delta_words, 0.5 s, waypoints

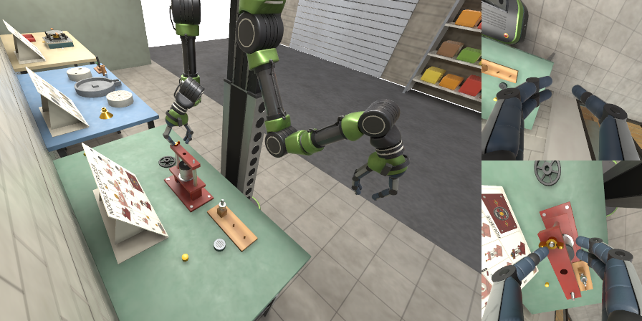R -219 600 797, 0 100 0, 87 1 50, 41, tips 0 -29 145, 12 30 147, -12 30 147. L 422 475 444, 0 100 0, 84 0 -54, 30, tips 0 24 146, 12 -23 147, -12 -23 147. Base. Camera 856, 6 65 75, 100 -9 0

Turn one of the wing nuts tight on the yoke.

R right 5 down 1 away 32 tipaway 0 open 5t500495501i500500500m500500500 L right 0 open 1t500500500i500500500m500500500 B500500500
